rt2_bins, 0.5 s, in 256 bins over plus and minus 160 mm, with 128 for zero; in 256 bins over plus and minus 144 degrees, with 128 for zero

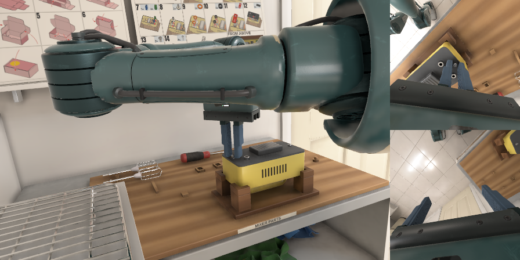R 416 -27 1236, 0 0 -100, 0 100 0, 110. L 287 376 1016, -1 0 -100, 40 92 0, 13. Base. Camera -270 352 1213, 95 18 -25, 16 -98 -9

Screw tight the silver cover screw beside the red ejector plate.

0 128 128 128 128 128 128 0 128 129 128 128 128 161 224 128 128 128
